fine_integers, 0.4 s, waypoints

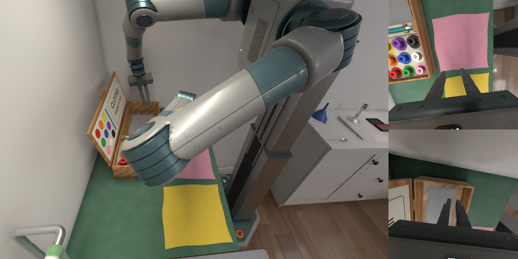R 512 -349 900, -19 8 -98, -98 -1 19, 16. L 344 80 926, 0 0 -100, -100 0 0, 46. Camera 429 639 1546, -17 -74 -65, -98 13 12
51248,-34880,90018,21619,-21470,-2895,1634,34372,7954,92574,-22196,22223,-94,4644

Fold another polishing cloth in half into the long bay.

53799,-35492,82310,21463,-21278,-3684,1634,33053,12534,89959,-22199,22212,-22,4644
